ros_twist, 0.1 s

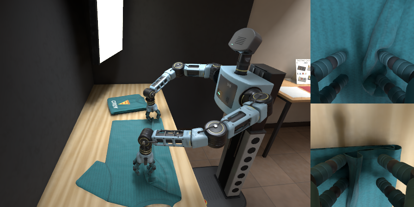R 508 -235 32, -18 0 -98, -98 0 18, 40, tips 18 -28 131, 19 28 131, -19 28 131, -19 -28 131. L 619 245 35, 5 0 -100, -100 0 -5, 40, tips 19 28 131, 19 -28 131, -19 -28 131, -19 28 131. Base. Camera 665 865 778, -13 -87 -48, -99 13 4

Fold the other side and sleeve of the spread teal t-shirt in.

right_twist: {linear: {x: 0.039, y: -0.002, z: 0.000}, angular: {x: -0.04, y: -0.15, z: -0.01}}
right_gripper: {position: 0.044}
right_thumb: {thumb_x: 0.000, thumb_y: 0.000, thumb_z: 0.000}
right_index: {index_x: 0.000, index_y: 0.000, index_z: 0.000}
right_middle: {middle_x: 0.000, middle_y: 0.000, middle_z: 0.000}
right_ring: {ring_x: 0.000, ring_y: 0.000, ring_z: 0.000}
left_twist: {linear: {x: 0.030, y: 0.000, z: 0.006}, angular: {x: 0.00, y: -0.16, z: 0.00}}
left_gripper: {position: 0.044}
left_thumb: {thumb_x: 0.000, thumb_y: 0.000, thumb_z: 0.000}
left_index: {index_x: 0.000, index_y: 0.000, index_z: 0.000}
left_middle: {middle_x: 0.000, middle_y: 0.000, middle_z: 0.000}
left_ring: {ring_x: 0.000, ring_y: 0.000, ring_z: 0.000}
cmd_vel: {linear: {x: 0.000, y: 0.000}, angular: {z: 0.00}}
